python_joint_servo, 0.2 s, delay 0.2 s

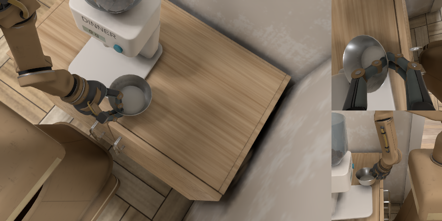R joints 1 63 129 -145 50 -47, 325 -119 63, 28 -51 -81, -92 9 -38, 0, tips 0 -4 119, 10 4 120, -10 6 121. Torso joints 293. Camera 193 -285 718, 29 10 -95, 56 -83 8
arm.servo_j([0.017, 1.101, 2.258, -2.534, 0.878, -0.823])
arm.gripper.move(0.000)
arm.move_thumb(0.000, -0.004, 0.119)
arm.move_index(0.010, 0.004, 0.120)
arm.move_middle(-0.010, 0.006, 0.121)
torso.move(0.293)

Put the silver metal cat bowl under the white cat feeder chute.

arm.servo_j([-0.312, 1.110, 2.239, -2.418, 0.852, -0.794])
arm.move_thumb(0.000, 0.017, 0.104)
arm.move_index(0.010, -0.017, 0.107)
arm.move_middle(-0.010, -0.016, 0.108)
